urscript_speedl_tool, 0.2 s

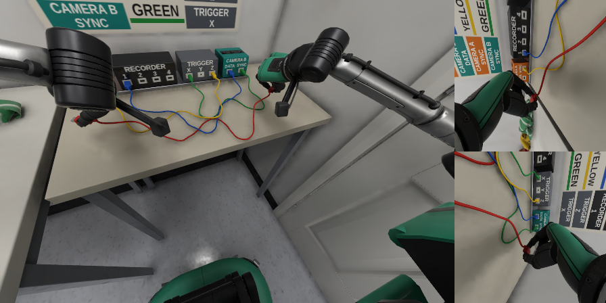R 166 242 453, 42 71 56, -81 1 59, 4, tips 15 33 124, 15 61 126, 6 44 68, -10 40 60, -21 40 54. L -278 242 257, -71 70 -6, 7 -1 -100, 4, tips 15 -33 125, 16 -61 127, 7 -44 68, -10 -40 60, -21 -40 54. Base. Camera 1137, 8 79 61, 100 -10 0

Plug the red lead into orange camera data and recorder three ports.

speedl(in_tool([0.047, 0.155, -0.126, -0.39, -0.02, -0.43]), a=5) # right
rq_move(255) # right
set_thumb([0.000, 0.000, 0.000]) # right
set_index([0.000, 0.006, 0.001]) # right
set_middle([0.000, 0.000, 0.000]) # right
set_ring([0.000, 0.000, 0.000]) # right
set_little([-0.002, 0.004, -0.006]) # right
speedl(in_tool([-0.070, -0.049, -0.003, 0.47, 0.03, 0.46]), a=5) # left
rq_move(255) # left
set_thumb([0.000, -0.019, -0.010]) # left
set_index([0.001, 0.011, -0.005]) # left
set_middle([0.000, 0.000, -0.005]) # left
set_ring([0.001, -0.004, -0.009]) # left
set_little([-0.002, -0.001, -0.006]) # left
set_base([0.000, 0.000, 0.00])
